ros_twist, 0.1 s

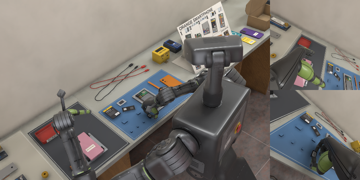R 393 -127 12, -1 0 -100, 99 -16 -1, 10, tips 18 29 106, 18 64 107, 6 44 70, -10 40 62, -21 40 56. L 541 192 228, 3 -83 -56, -88 -29 38, 96, tips 15 12 123, 21 -106 124, 4 -106 125, -13 -107 122, -28 -104 102. Base. Camera -269 730 1148, 49 -57 -66, -80 -60 -8

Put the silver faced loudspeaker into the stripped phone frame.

right_twist: {linear: {x: 0.001, y: -0.001, z: 0.037}, angular: {x: 0.00, y: 0.00, z: 0.00}}
right_gripper: {position: 0.000}
right_thumb: {thumb_x: -0.008, thumb_y: 0.010, thumb_z: 0.005}
right_index: {index_x: 0.000, index_y: 0.000, index_z: 0.000}
right_middle: {middle_x: 0.000, middle_y: 0.001, middle_z: -0.019}
right_ring: {ring_x: 0.000, ring_y: 0.000, ring_z: -0.012}
right_little: {little_x: 0.000, little_y: 0.000, little_z: 0.000}
left_twist: {linear: {x: 0.000, y: 0.000, z: 0.000}, angular: {x: 0.00, y: 0.00, z: 0.00}}
left_gripper: {position: 0.096}
left_thumb: {thumb_x: 0.000, thumb_y: 0.000, thumb_z: 0.000}
left_index: {index_x: 0.000, index_y: 0.000, index_z: 0.000}
left_middle: {middle_x: 0.000, middle_y: 0.000, middle_z: 0.000}
left_ring: {ring_x: 0.000, ring_y: 0.000, ring_z: 0.000}
left_little: {little_x: 0.000, little_y: 0.000, little_z: 0.000}
cmd_vel: {linear: {x: 0.000, y: 0.000}, angular: {z: 0.00}}
